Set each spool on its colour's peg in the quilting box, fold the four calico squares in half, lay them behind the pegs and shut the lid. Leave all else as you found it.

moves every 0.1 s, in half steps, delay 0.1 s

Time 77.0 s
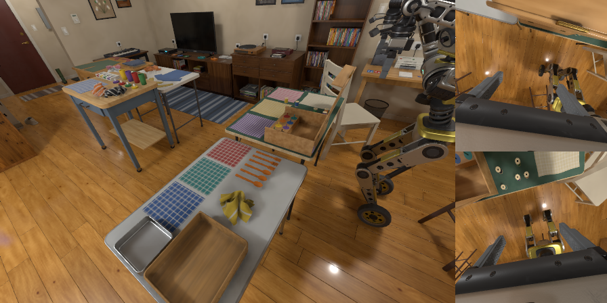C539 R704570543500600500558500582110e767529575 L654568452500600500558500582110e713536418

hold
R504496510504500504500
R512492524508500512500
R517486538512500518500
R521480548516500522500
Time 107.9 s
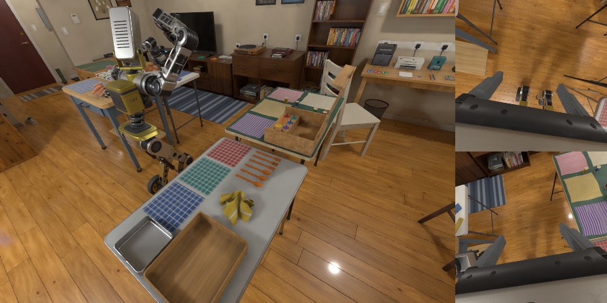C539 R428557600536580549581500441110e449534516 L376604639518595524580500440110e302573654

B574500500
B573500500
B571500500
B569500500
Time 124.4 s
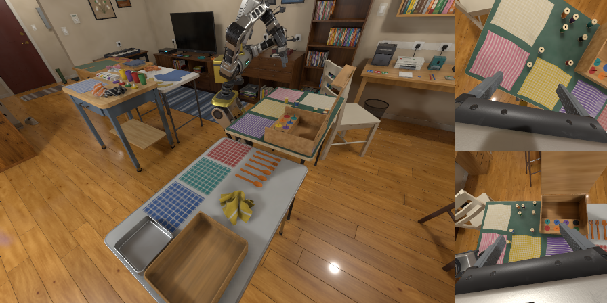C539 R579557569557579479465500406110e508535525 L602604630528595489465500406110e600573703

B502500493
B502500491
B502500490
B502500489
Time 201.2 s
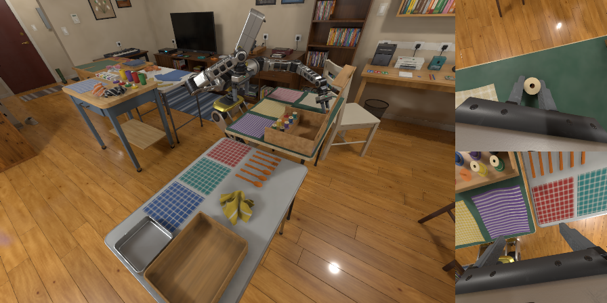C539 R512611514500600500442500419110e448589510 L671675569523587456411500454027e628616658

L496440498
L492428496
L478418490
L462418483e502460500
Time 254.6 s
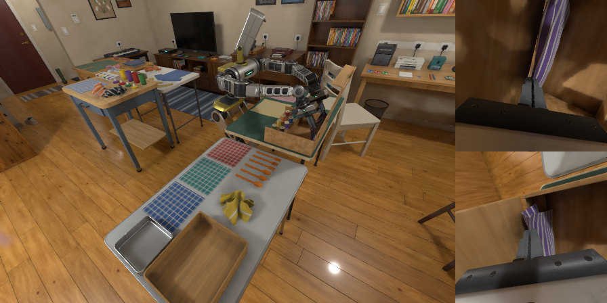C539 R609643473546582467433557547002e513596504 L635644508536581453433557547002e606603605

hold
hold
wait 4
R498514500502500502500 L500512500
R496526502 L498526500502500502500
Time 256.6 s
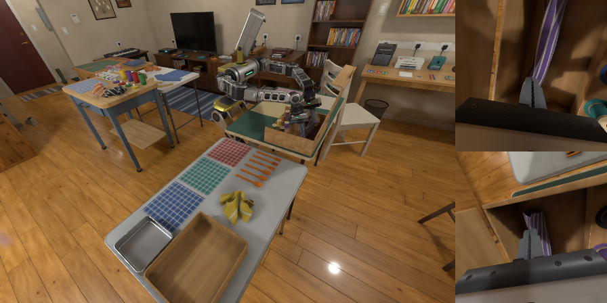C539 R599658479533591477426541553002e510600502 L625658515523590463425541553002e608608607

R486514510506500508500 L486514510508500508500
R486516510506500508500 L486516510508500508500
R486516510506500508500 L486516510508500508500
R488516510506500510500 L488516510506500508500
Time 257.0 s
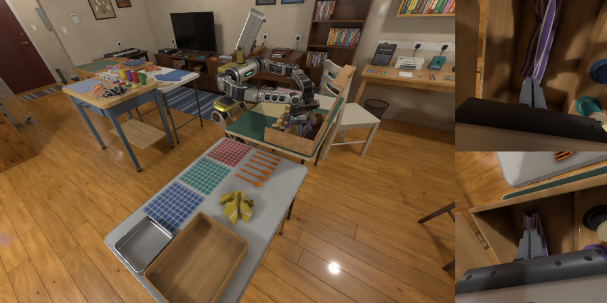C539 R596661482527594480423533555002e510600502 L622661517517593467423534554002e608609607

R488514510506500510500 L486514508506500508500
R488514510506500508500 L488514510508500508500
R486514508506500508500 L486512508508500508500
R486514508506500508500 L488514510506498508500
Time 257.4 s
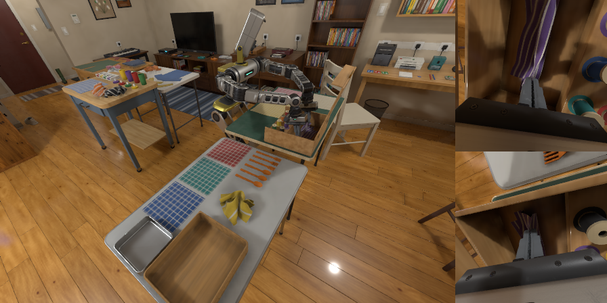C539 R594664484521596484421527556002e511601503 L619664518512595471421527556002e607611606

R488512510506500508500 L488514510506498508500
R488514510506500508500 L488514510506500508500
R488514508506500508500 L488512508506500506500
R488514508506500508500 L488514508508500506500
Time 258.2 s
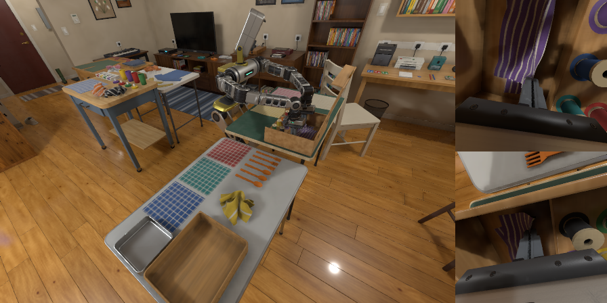C539 R588670487509599493419511558002e513604503 L614670522501598481419512557002e605614604

L494508504
R498502502
hold
hold
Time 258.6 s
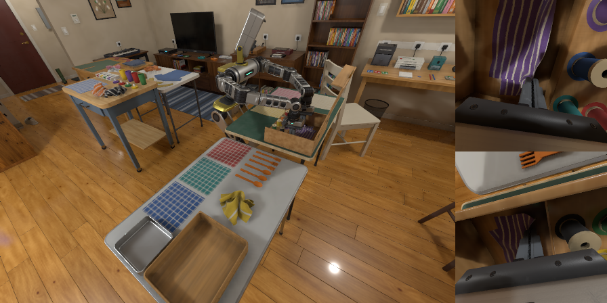C539 R587671488506600495419508558002e513604503 L612672523499599484419508557002e604615604

R500500500500500500520 L500500500500500500520
hold
hold
hold
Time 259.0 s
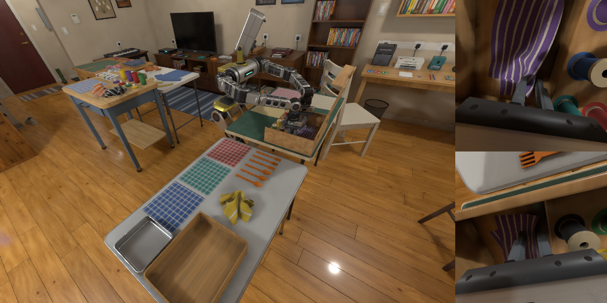C539 R587671488506600495419508558022e513604503 L612672523499599484419508557022e604615604

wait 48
R500498500 L500498500
R498490500 L498490502
R498480502 L498480502
R498474502 L498474502
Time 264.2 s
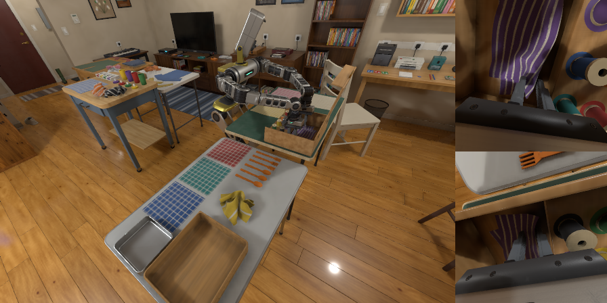C539 R587671488506600495419508558022e513604503 L612671523499599484419508557022e605614604

R498472500 L500472502
R500464498 L502464500500500498500
R502454498498500498500 L502454498500500496500
R506444496496500496500 L504446496500500494500
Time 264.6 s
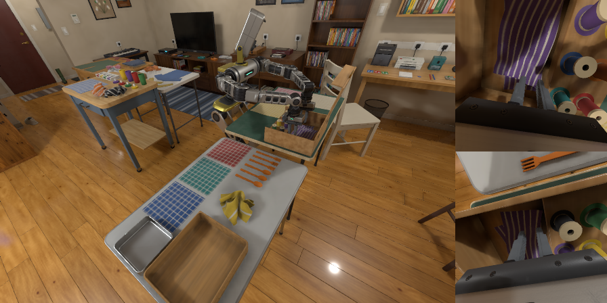C539 R587663489507600495419508558022e512601503 L612663524500599483419509557022e605611605

R506440496496500496500 L506440496500500494500
R508434494496500494500 L508436494498498492500e494458494
R510432494496500492500 L508432492498498490500
R510432492496500492500 L510432492498500490500
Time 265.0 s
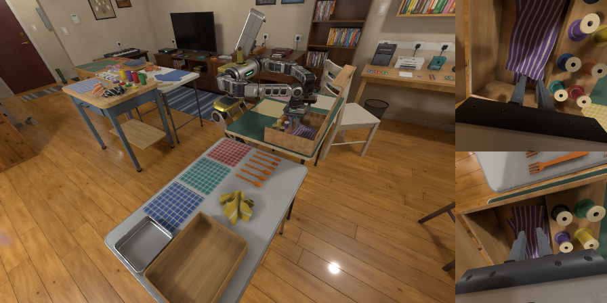C539 R588650487511599492419514557022e511596503 L614650523505598483419514557022e604604604

R510436492494500494500 L510436492500500490500
R510448494496500494500 L510446494500500492500
R506462496498500496500 L506460496500500494500
R504480496498500498500 L504480498
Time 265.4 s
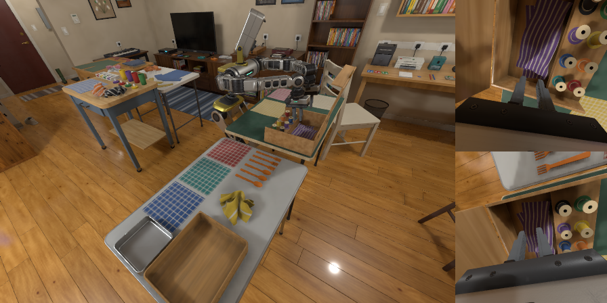C539 R590638486515598489420519557022e511591504 L615639521511598482420519557022e601596602

R502494500 L502494498
R500500500
hold
R502502500500500500478 L500500502
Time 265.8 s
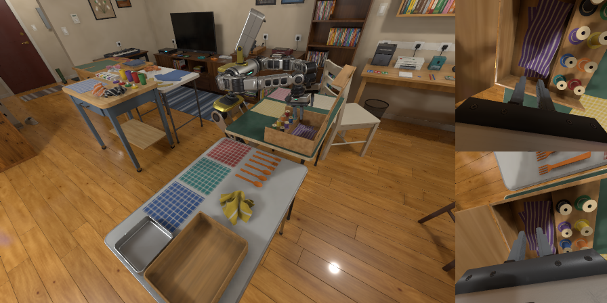C539 R590636486516598488420520557022e511590504 L616636521512598482420520557022e600595601

R510512502 L504500514500498498500
R522526506500500498500 L510498530502498498500
R536540509498500498500 L517496548504500500500
R544548511496500496500 L519494560506500500500
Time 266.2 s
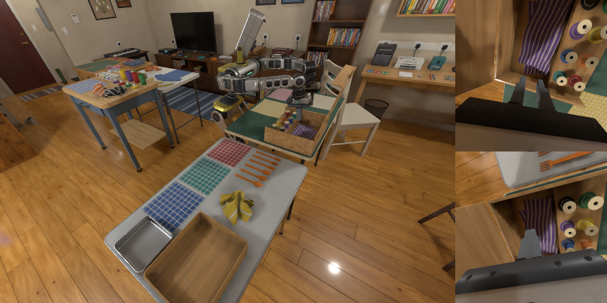C539 R593639487517598488420521557000e512591505 L617636525513598483420520556022e603595604

R552558513e542518517 L521492570508498500500e547488559
R554562515498500496500e546526519 L521492574508498500500
R548562513498500496500e540528519 L519492566506500500500
R536560509498500496500e532528514 L515494552506500500500
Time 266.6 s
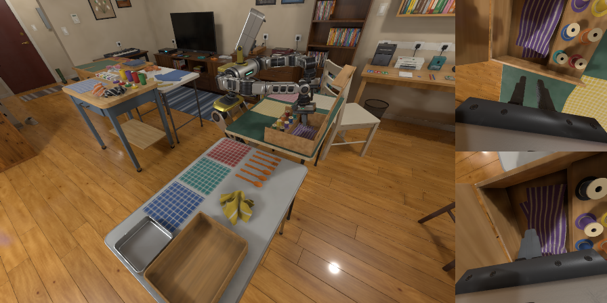C539 R604652490519597486421523556000e521595508 L622634540514598488419518556022e614593616

R524558502e524530510 L509494538
R516558502 L506494530
R514558502 L504496526
R512556500 L504498524
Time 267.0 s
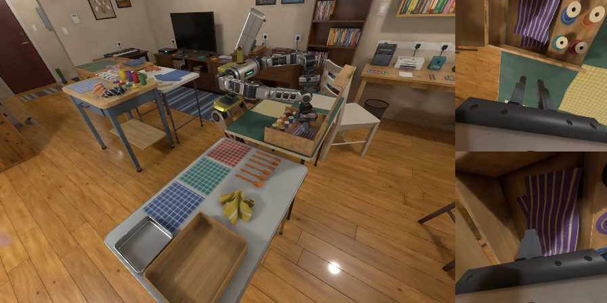C539 R609664490520597486421525556000e527602511 L623633548514599490419517557022e618592624

R510548500 L504498520
R508536500 L504498516
R504520500 L502498510
hold
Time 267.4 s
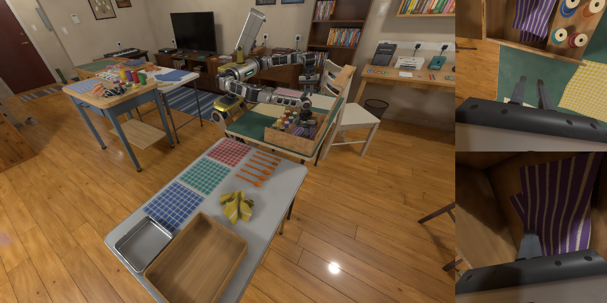C539 R611674491520597485421525556000e530608513 L624632552514599490419517557022e621593628

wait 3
R500500500
R500502500
hold
hold
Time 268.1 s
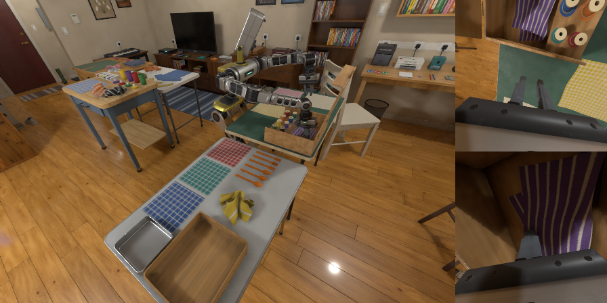C539 R611674490520597485421525556000e530608513 L624632552514599490419517557022e621593628

R502500500
R502502500
hold
hold
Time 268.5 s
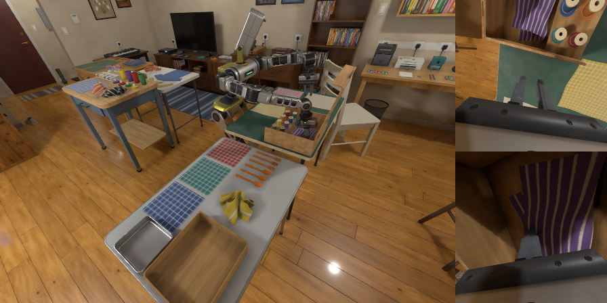C539 R611674490520597485421525556000e531608513 L624632552514599490419517557022e621593628

hold
R502502500
R504504504
R506504506
R506502508
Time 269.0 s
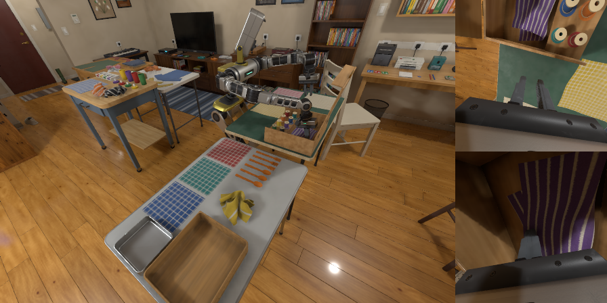C539 R612675491520597485421525556000e531609514 L624632552514599490419517557022e621593628

R506502508
R506504508
R506504506
R506504506
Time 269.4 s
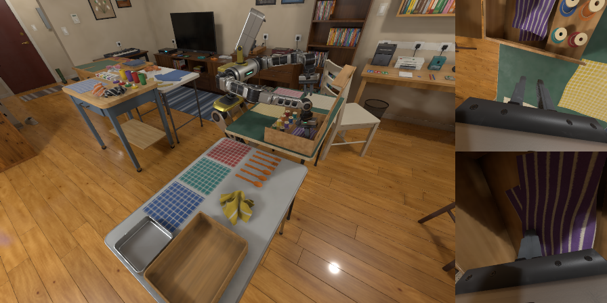C539 R613675492520597485421525556000e532609515 L624632552514599490419517557022e621593628

R506506508
R506506508
R506504510
R506506510
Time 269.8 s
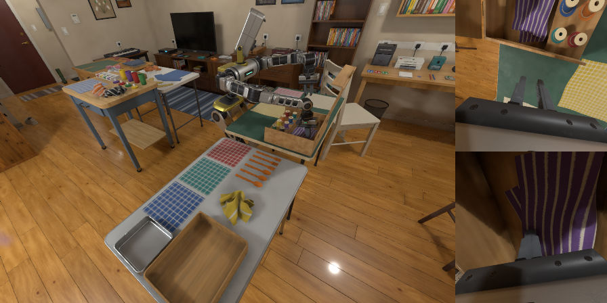C539 R614676494521597485421525556000e533609516 L624632552514599490419517557022e621593628

R506506508
hold
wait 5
R498506498
R494506496
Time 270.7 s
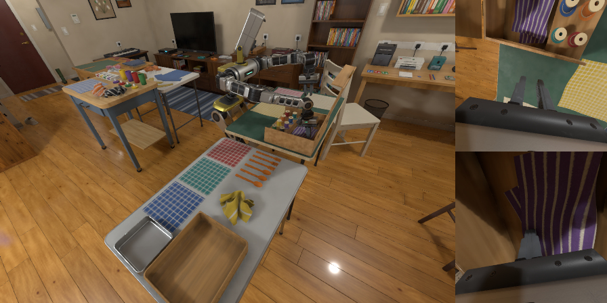C539 R615676495521597485421525556000e534610516 L624632552514599490419517557022e621593628

R492506492
R490506488
R492506488
R492506488
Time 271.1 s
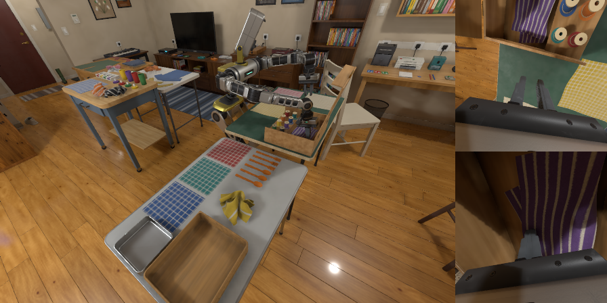C539 R614676494521597485421525556000e533609515 L624632552514599490419517557022e621593628

R490506488
R490506488
R490506488
R490504488
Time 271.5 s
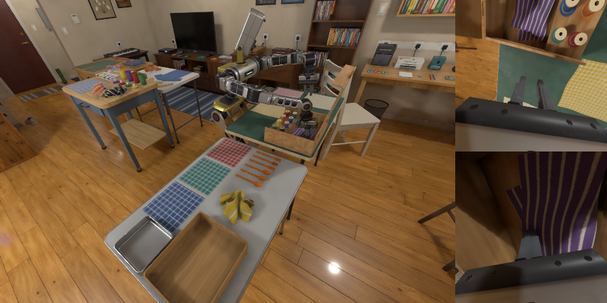C539 R613676492521597485421525556000e532609514 L624632552514599490419517557022e621593628

R492504490
hold
hold
hold
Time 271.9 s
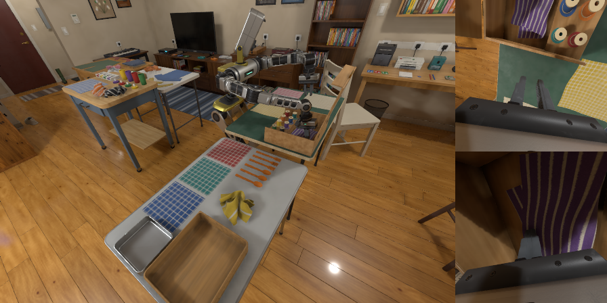C539 R612675490521597485421525556000e531609514 L624632552514599490419517557022e621593628

R496490498 L500500494
R494472498 L502502486500500500478
R492450496 L502502478498500498500
R488438494 L502504468498500496500
R480434486498500498500 L505514446494500492500
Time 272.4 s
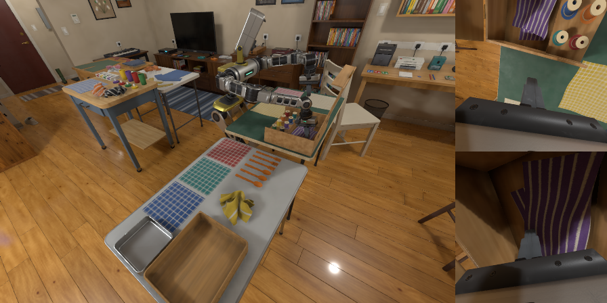C539 R611670490521597485421525556000e529606512 L625632550514598490419518557000e620593626

R474434478496500498500 L509522424490500486500
R472434472496500496500 L509526414488500484500
R472434472 L509524414488500484500
R474440474498500498500 L509522422488500484500
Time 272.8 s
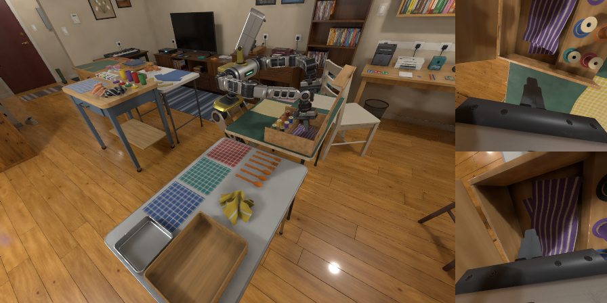C539 R606656485523596483422528555000e523599508 L626636535522596484421527555000e613594615

R478450480498500498500 L507518434488500486500
R482462484498500498500 L507514448490500490500
R488472488 L505510462494500492500
R494486494 L502506480
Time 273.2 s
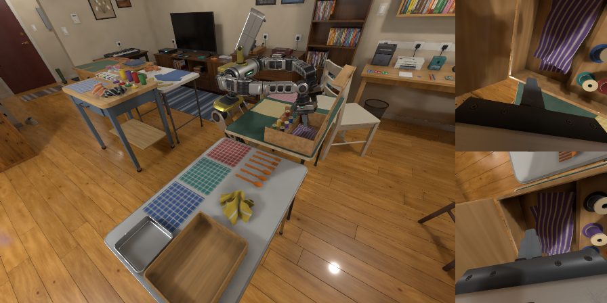C539 R601645481524595482422530555000e517594506 L628640521531592478424538553000e605597605

R498494498
hold
hold
R500502500 L500500498
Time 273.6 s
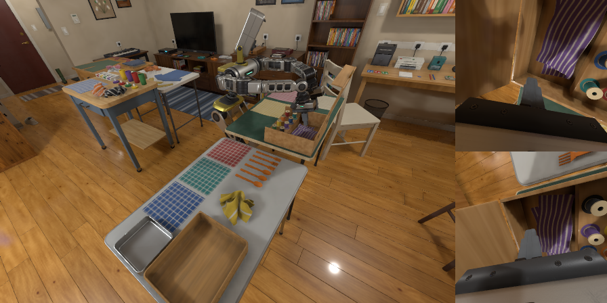C539 R600643480524595482422530555000e516593506 L628641519533592477425540553000e603598603

R500506498 L500504498498500500500
R502508498 L500508496496502500500
R502510496498500500500 L502510496
R502510496 L500510496498502500500
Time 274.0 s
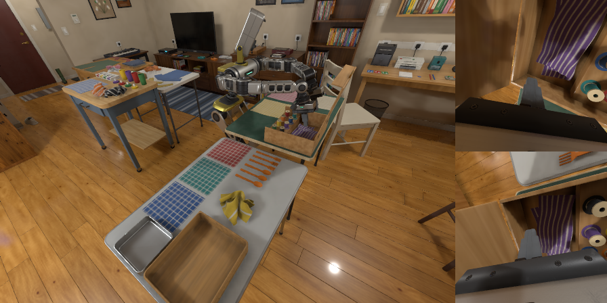C539 R600644480524595482422531555000e517594506 L628642518533591475425541552000e604598604

R500510496 L498512496496502500500
R500508496 L500512496
R502508496498500500500 L500512496498500500500
R502510496 L500510494496500500500
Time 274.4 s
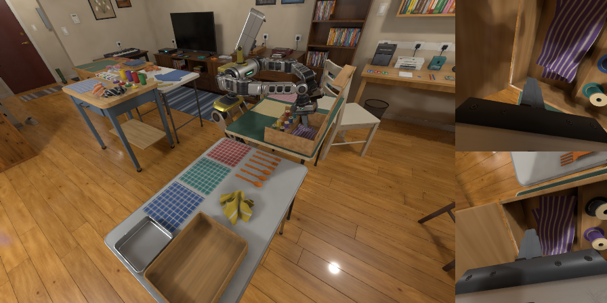C539 R601646479524595481422531555000e517595506 L628645518533591473426542552000e605600604

R502510496 L500510496496502500500
R502510496 L502510496
R500510496498502500500 L500512496498502500500
R500510496 L498512496496502500500
